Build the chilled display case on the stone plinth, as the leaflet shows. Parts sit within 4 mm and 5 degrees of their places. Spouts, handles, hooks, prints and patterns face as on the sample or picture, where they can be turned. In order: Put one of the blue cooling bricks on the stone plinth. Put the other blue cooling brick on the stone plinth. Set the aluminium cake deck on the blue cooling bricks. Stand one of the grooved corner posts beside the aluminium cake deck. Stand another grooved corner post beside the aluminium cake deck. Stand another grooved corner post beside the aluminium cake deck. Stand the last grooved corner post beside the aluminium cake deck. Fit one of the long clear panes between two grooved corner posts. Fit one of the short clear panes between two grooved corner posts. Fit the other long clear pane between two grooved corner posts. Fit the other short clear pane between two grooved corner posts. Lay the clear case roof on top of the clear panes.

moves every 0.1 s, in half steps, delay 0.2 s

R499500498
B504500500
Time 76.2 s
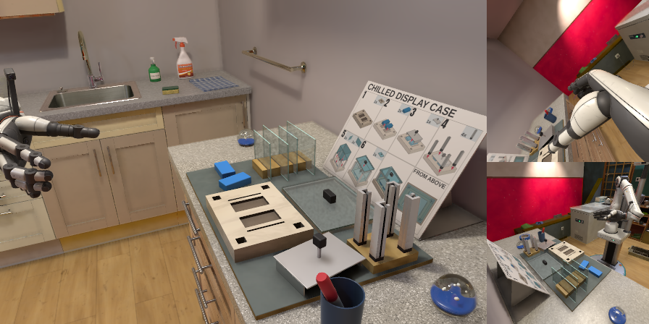C525 R411566419597516484483502401136t521485675i530648677m506649678r482650673l460647646e326502382

B514501500
B529502499
B542504499
B552504499
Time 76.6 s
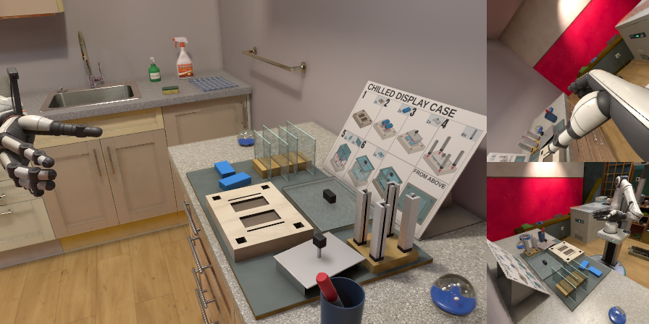C525 R414566420597516484483502401136t521485675i530648677m506649678r482650673l460647646e328502383

B557505499
B559505499
B559505499
B554504499
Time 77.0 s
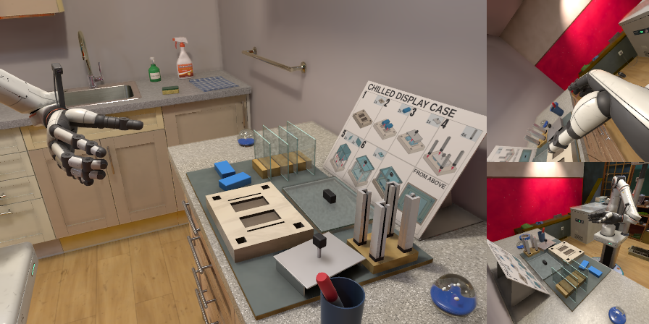C525 R433566429597516483483502402136t521485675i530648677m506649678r482650673l460647646e347502392

R501498498 B545503499
B533502499
B520501500
hold
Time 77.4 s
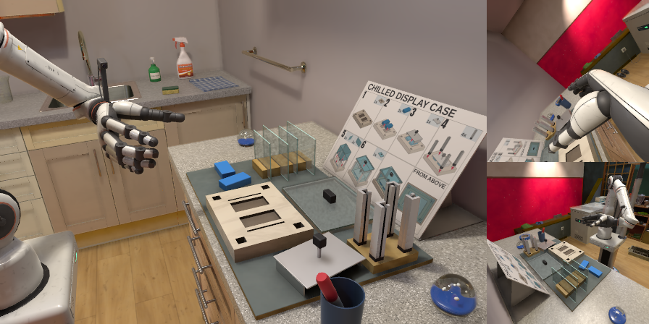C525 R457566440597516483482502402136t521484675i530648677m506649678r482650673l460647646e369502402

hold
hold
hold
hold
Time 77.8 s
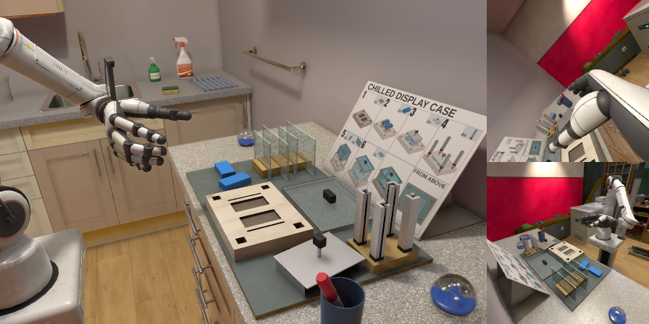C525 R459566440597516483482502402136t521484675i530648677m506649678r482650673l460647646e373502404

hold
hold
hold
Ri499500500m500496500
Ri497500500m500472496r500482502l500495503
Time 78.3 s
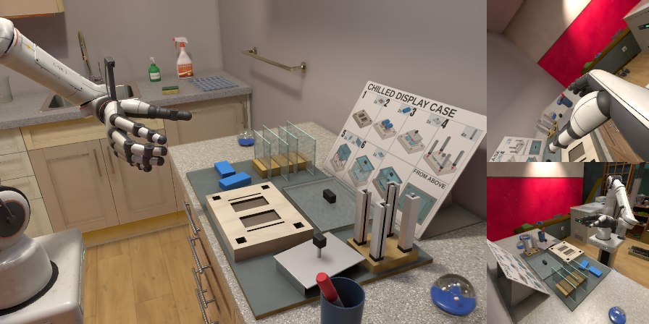C525 R459566441597516483482502402136t521484675i530648677m506649678r482650673l460647646e373502404

Ri494500500m501433475r500445491l503462510
Ri493500499m503424442r502415454l509421491
Rm503450437r504432429l510418449
Rm502483458r502472440l505454435
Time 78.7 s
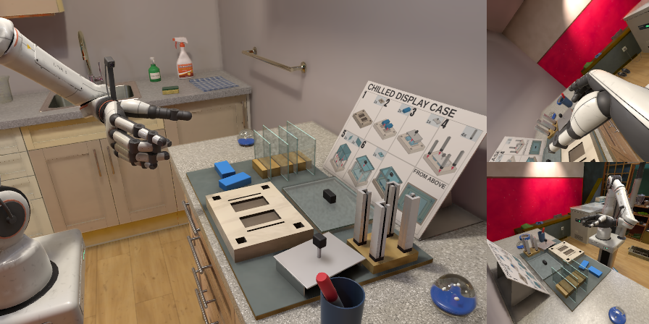C525 R459566441597516483482502402125t521485675i526649677m506612671r482623673l461634652e373502404

Rr501495473l500492456
Rm500499495l500504485
Rt500501500i500501500r501500494l501501493
R502496501498496501500t500506501i500495500
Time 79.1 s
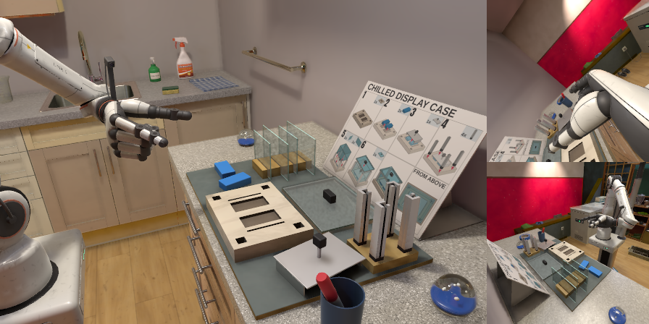C525 R459566441597516483482502402097t521484675i522643678m509562607r485557600l469554592e373502404

R505494509497492503500t500511501i500490500r500501496
R508494521492482507500t500515501i500488500
R512498532488474510500t500513501i500489500
R513500536487470512500t499512500i499488500
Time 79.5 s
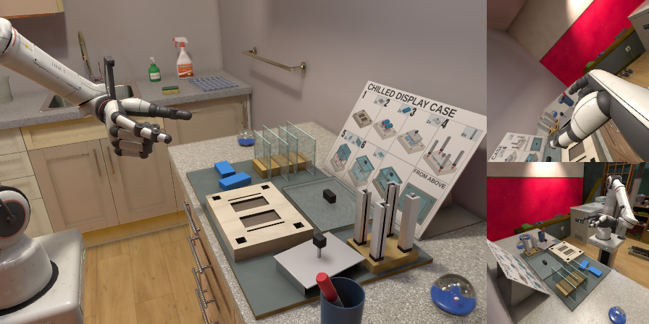C525 R460566443598517487487499401083t522494676i522635678m509562605r486557594l470555585e373502403

R516500539487468512500t500512500i500489500
R515498537486468510500t500510500i500489500
R516498539487468512500t500510500i500489500
R515500537487468512500t500510500i500488500
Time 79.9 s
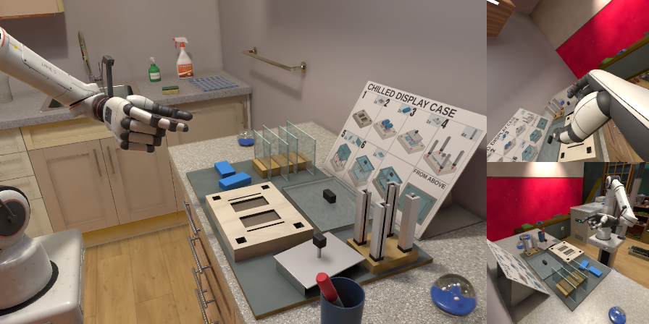C525 R462566451597524504507490401062t521508677i521621678m509562605r486557594l470555585e371502398

R517500537485466513500t500509500i500495500
R517500535487468512500t500510500i500495500
R515500535487468512500t500503499i500494499r500500499l500500499
R515502535485466513500t500499500i500499500
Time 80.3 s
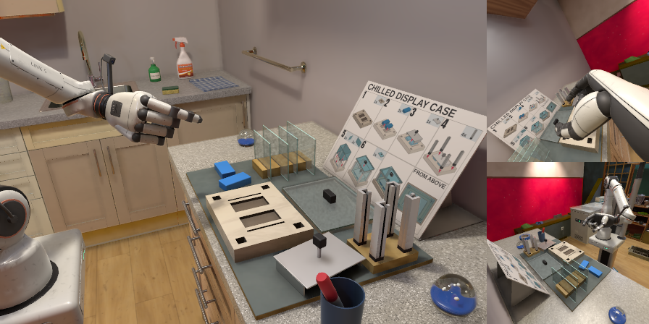C525 R466567462590536526534480408042t521522677i522608678m509562605r486557594l470555585e369503390

R516502533487468512500t500502500i500499500
R518502532487468512500t501511499i501490499m500500498r500500499l501500499
R517502530486468510500t500501500i500499500m500500499l501500500
R515502529486468510500t499500500m500500501r500500501
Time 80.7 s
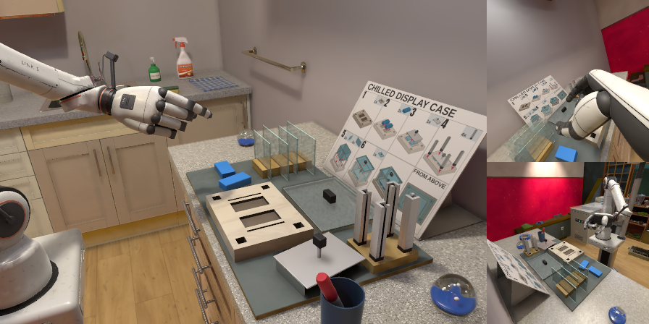C525 R469568471578547542557475422037t522525677i522605678m509561605r486557593l469555584e365504383

R515504529485468513500l500500501
R517504528485468513500
R517504528487468512500
R516504526487468512500
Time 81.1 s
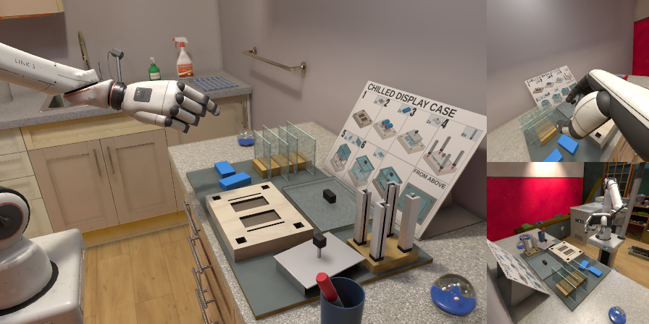C525 R472570479562559553576473441034t521528676i522604678m509561605r486557594l470555584e360506378

R516506525486468510500
R516506526486468510500
R516508526487468512500
R516506525489472512500
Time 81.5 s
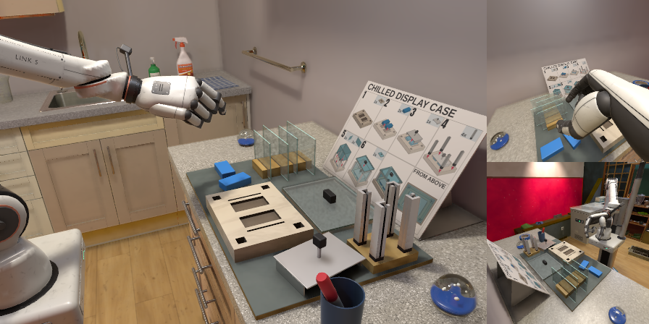C525 R474572485545568558589475461034t521528676i522605678m509561605r486557594l470555585e356506379

R514506521488476510500
R511506517490478507500
R511508516492480507500
R511506516493482506500
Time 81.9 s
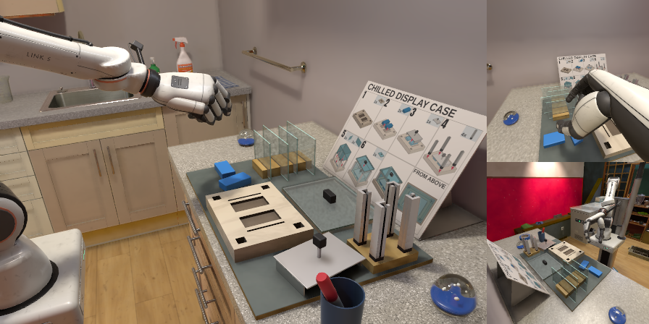C525 R476575492524578558597481485034t521528676i522605678m509561605r486557594l470555585e357505386

R510508514493484506500
R508508514493484506500
R508512514493484506500
R509516516493482506500
